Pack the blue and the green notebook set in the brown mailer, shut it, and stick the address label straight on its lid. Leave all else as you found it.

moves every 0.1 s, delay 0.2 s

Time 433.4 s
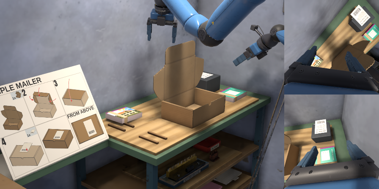C520 R612642770446566552566495575094e684608669 L520612740499597523598506482094e562588666

hold
R500500497500499499500 L504501502
R499499492500498498500 L509503505500501500500
R498499482499496495500 L520506510500503500500
R497499471498493493500 L532509515501504500500
R498498460497489493500 L542513520501505499500
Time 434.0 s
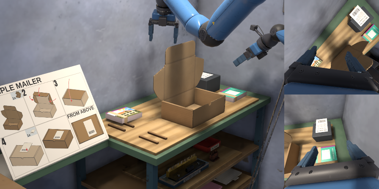C520 R612642767446567551564493576094e684608669 L523613742499597523598506481094e563588667

R500498451496485493500 L549516523501506499500
R501498445495481494500 L553519523501507499500
R502498442495479495500 L554521521501507499500
R502497443495479496500 L552523518502507499500
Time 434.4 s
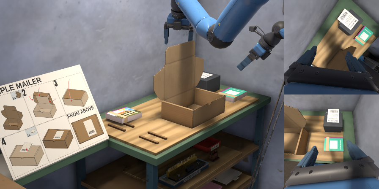C520 R611642751447574540551490585094e693605666 L539619750501597524596505474094e571590669

R503497445494479497500 L551528514504508499500
R503497452494481498500 L550532510506509499500
R502498461495485499500 L549534506507510499500
R501499471496489499500 L547536503508510498500
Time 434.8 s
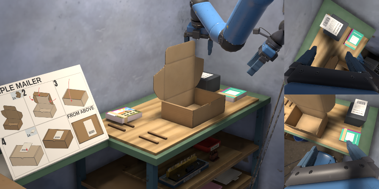C520 R613641724443581515518495598094e704599662 L565631759506596528592505462094e581593668

R501499482497493499500 L546539502509510498500
R500499491498496500500 L545540501509510498500
L543541500509511499500
L539540500509510499500
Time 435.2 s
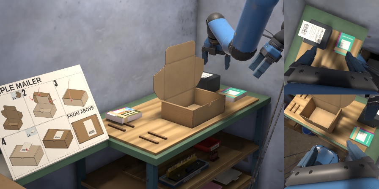C520 R614640714443582503504500600094e710596663 L586648760513592537586509449094e590600661

L533537500509509499500
L524529500507507499500
L514519500505505499500
L506510500503503499500
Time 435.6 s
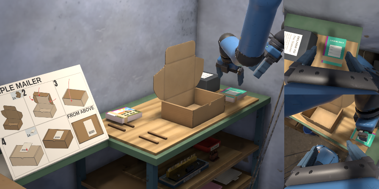C520 R614640713443582502503500600094e710596662 L601663761519587545578514440094e595604655

L502504500
hold
hold
L500506500500500501500
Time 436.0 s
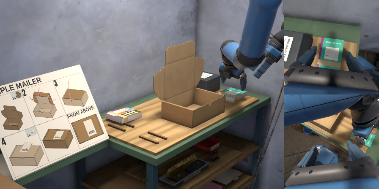C520 R614640713443582502503500600094e710596662 L605669761522585548575516436094e595604654

L500513500
L500517500
L499518501
L497512503
L495505504499500500500
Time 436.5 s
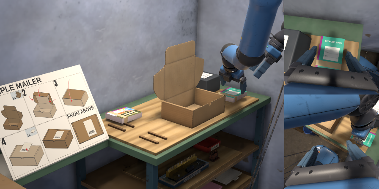C520 R614640713443582502503500600094e710596662 L605674761522585548575517436094e596603655

L496502503497500497500
L498502502494500493500
L499504501493500492500
L499504501494500493500
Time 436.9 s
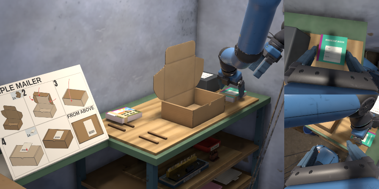C520 R614640713443582502503500600094e710596662 L604677762523586546576514436094e595601659

L499506500496500495500
L499508500498500498500
L500506499
hold
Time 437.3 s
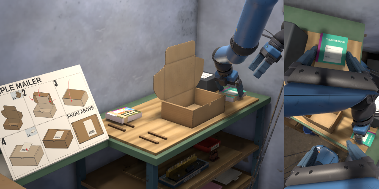C520 R614640713443582502503500600094e710596662 L603679763532586539576501435094e592596667

hold
L500500500500500500460
L500500500500500500460
L500499501500500500460
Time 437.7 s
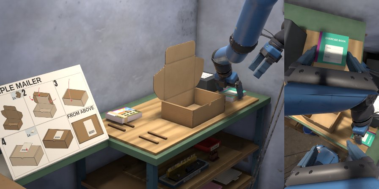C520 R614640713443582502503500600094e710596662 L603681762532586538576500435094e592595668

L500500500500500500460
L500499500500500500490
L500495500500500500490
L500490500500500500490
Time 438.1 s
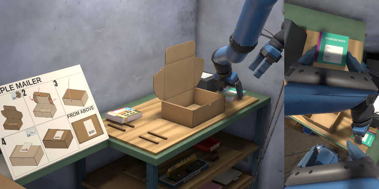C520 R614640713443582502503500600094e710596662 L603681762532586538576500435091e592595668

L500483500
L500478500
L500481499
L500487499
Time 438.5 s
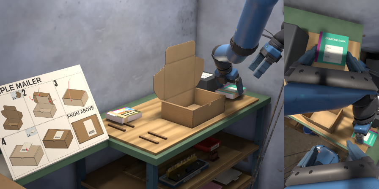C520 R614640713443582502503500600094e710596662 L603675763532587538576500435092e592597666

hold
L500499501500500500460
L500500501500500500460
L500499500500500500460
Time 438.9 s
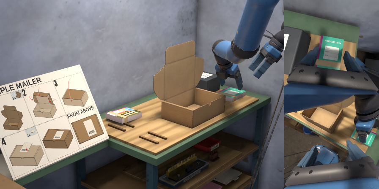C520 R614640713443582502503500600094e710596662 L603671762532587538576500435081e592599663

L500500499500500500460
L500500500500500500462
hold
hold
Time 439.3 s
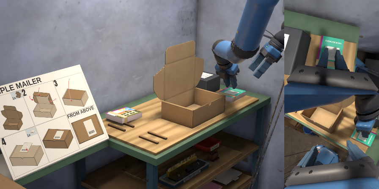C520 R614640713443582502503500600094e710596662 L603671762532587538576500435017e592599663

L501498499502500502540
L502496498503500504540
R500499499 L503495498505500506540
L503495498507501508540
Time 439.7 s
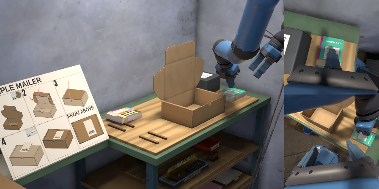C520 R614640713443582502503500600094e710596662 L603670762531586540576503435000e592599662

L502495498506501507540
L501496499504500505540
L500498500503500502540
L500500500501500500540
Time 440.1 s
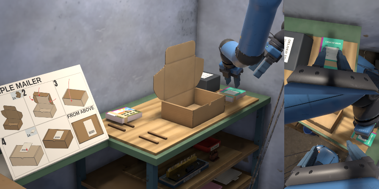C520 R614640713443582502503500600094e710596663 L604668762523586546575515435036e595603656

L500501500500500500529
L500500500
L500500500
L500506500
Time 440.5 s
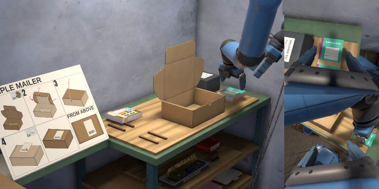C520 R614640713443582502503500600094e710596663 L604668762521585548575518436094e595604655

L499513500
L499518501
R500500500 L499519501
L497512503
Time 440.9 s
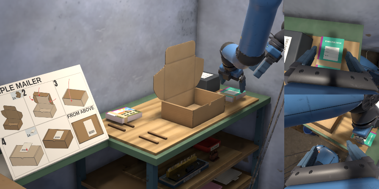C520 R614640713443582502503500600094e710596663 L604672762521585548575518436094e595603655

L495505504499500499500
L496502503496500496500
L498504501494500494500
L499504501494500493500
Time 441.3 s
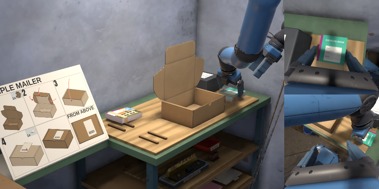C520 R614640713443582502503500600094e710596663 L603677763523585547575515436094e595601659

L499505501494500493500
L499506501495500495500
L499507500
L499506500
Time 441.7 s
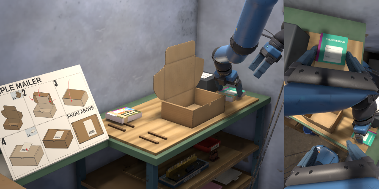C520 R614640713443582502503500600094e710596663 L602679763531586540576503435094e592596667

L500502500
hold
L500500499500500500460
L500500500500500500460
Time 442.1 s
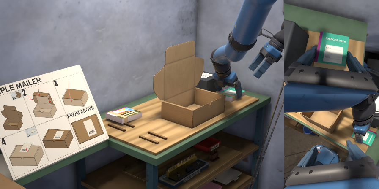C520 R614640713443582502503500600094e710596663 L602681764532587538576501435094e591594670

L500500500500500500460
hold
L500500499500500500490
L500499499500500500490
L500499500500500500490
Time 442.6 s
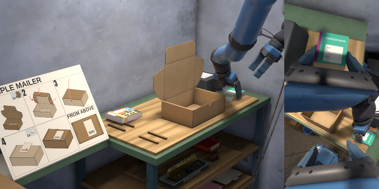C520 R614640713443582502503500600094e710596663 L602681764532587538576500435092e591594670

L500495500
L500490501
L500483501
L500478499
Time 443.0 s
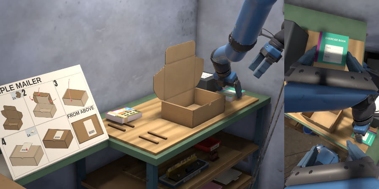C520 R614640713443582502503500600094e710596663 L602680763532587538576500435091e591594669

L500480499
L500487500
L500493500
hold
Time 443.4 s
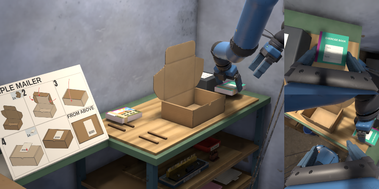C520 R614640713443582502503500600094e710596663 L602672763532587538576500435091e592598665

hold
hold
L498495495
L496491488
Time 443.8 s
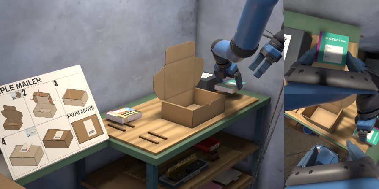C520 R614640713443582502503500600094e710596663 L602671763532587538576500435091e592598664

L491486476500500501500
L485481466500501501500
L479479458499502500500
L473479454499502499500
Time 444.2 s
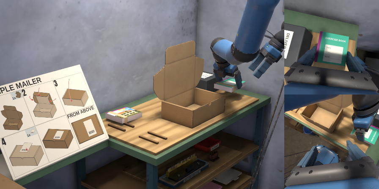C520 R614640713443582502503500600094e710596663 L601668760532587538576501435091e592602657

L468481453498502499500
L464484454498502499500
L462489455499502499500
L461494455
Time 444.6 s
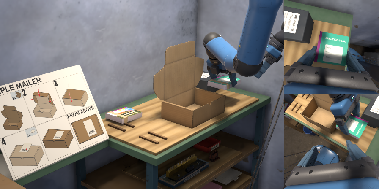C520 R614640713443582502503500600094e710596662 L588658738533587536574500433091e590609640

L459499457500500500500
L457502459501499500500
L458505464501498500500
L463506472
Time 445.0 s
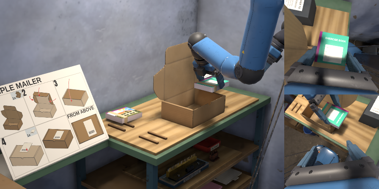C520 R614640713443582502503500600094e710596662 L574655721534587536573499432091e590612628

L473505481
L483503489
L492501495
hold
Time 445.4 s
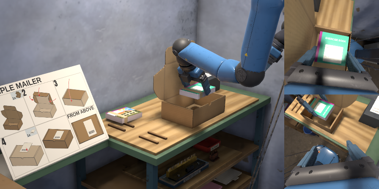C520 R614640713443582502503500600094e710596662 L556657706534586537574500433091e589612624

hold
L499505500
L498511500501499500500
L498520500
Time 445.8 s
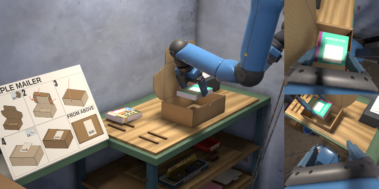C520 R614640713443582502503500600094e710596663 L554657705533587537574500433091e588612624

L499528500
L500532500
L500532500
L500525500
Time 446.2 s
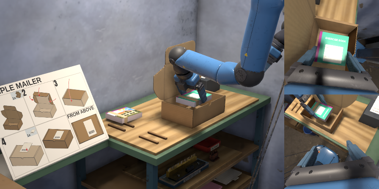C520 R614640713443582502503500600094e710596663 L553664705533586538575500434091e588612624

L500518500
L500513499
L500509499500500500510
L500504500
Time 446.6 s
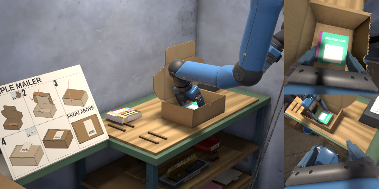C520 R614640713443582502503500600094e710596663 L553678705533586538575500434091e587612625

hold
hold
hold
hold
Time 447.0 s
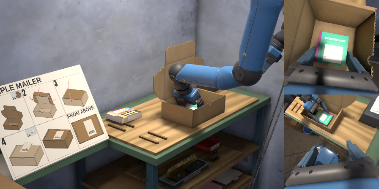C520 R614640713443582502503500600094e710596663 L553681705533586538575500434094e587612625

hold
L500494499
L500486500
L500477500
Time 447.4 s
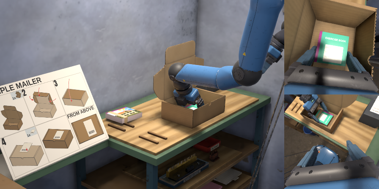C520 R614640713443582502503500600094e710596663 L553680705533586538575500434094e587612625

L500469500
L499459498500499501500
L498453494502498503500
L492453484505495508500
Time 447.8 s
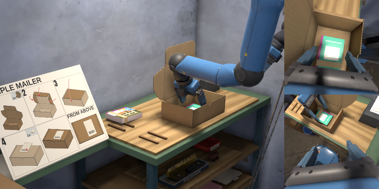C520 R614640713443582502503500600094e710596663 L553669705533587538575501434094e588612624

L485456474507491512500
L478459468506489513500
L471460467505490513500
L463461472505491513500
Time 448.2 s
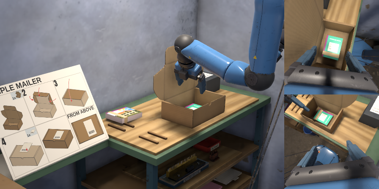C520 R614640713443582502503500600094e710596663 L548648696516587547580516443094e595613617

L457463480505492512500
L451466493504494511500
L447469504504496511500
L446472514503498511500
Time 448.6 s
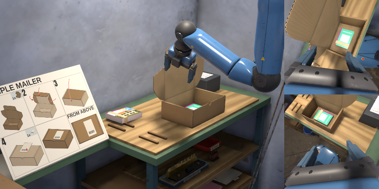C520 R614640713442582502503500600094e710596662 L532631685494584554582535455094e599613613

L448474520503500511500
L449478526503500512500
L449483529503499513500
L454488528503499513500
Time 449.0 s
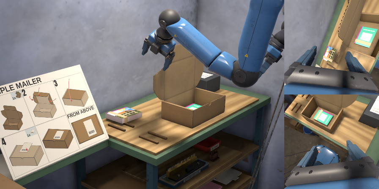C520 R614640713443582502503500600094e710596663 L509619692479579558576550459094e584612622

L461491525503499512500
L473494519502499509500
L484497511501499506500
L493499505
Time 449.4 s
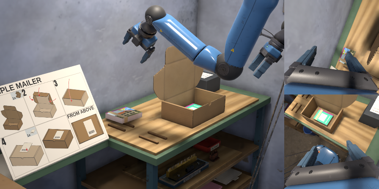C520 R614640713443582502503500600094e710596663 L490615703465572561566564462094e572608630

hold
hold
hold
L500500500
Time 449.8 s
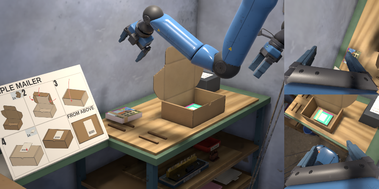C520 R614640713443582502503500600094e710596663 L487614705462570561564567463094e570607631

B500506497
B500517491
B500529484
L496501495501500500500 B500538480
R496499495501500499500 B501544477
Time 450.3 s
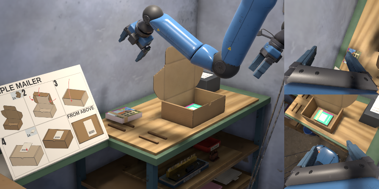C520 R613640712442582502504501600094e708596659 L487614706463570561563567462094e568607630

B501547475
B501546475
B501540478
B501532482
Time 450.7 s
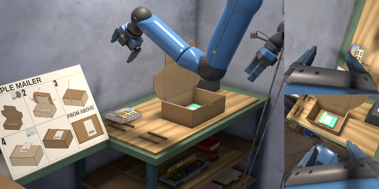C520 R604640699443582507511500599094e697596642 L477614702467569564561567458094e555607622

B500522487
B500511493
hold
hold
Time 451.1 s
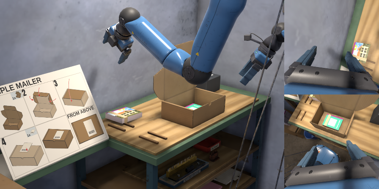C520 R597640691444582510517500599094e687596629 L471614701471570566558567455094e544607616

hold
hold
hold
hold
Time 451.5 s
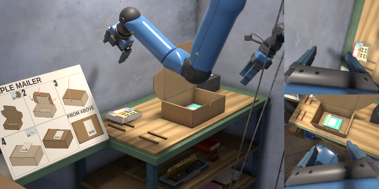C520 R598640691444582510517500599094e687596628 L472614702471570566558567454094e544607616

hold
hold
hold
L503506500499500499500
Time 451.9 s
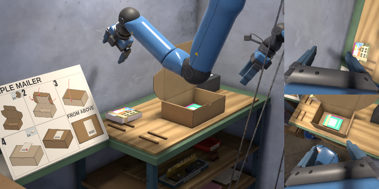C520 R597640691444582510517500599094e686596628 L471614701471570566558567454094e543607616

L504515499497500497500
L506529497494501493500
L509541495492501490500
L512551494490501488500
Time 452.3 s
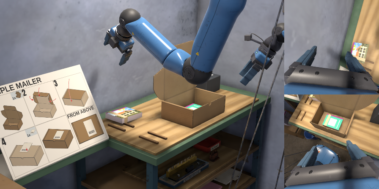C520 R598640691444582510517500599094e687596628 L472617701472572564559565453094e544608616

L514557494489501487500
L515559494488501487500
L515558493488501487500
L512553494489501488500
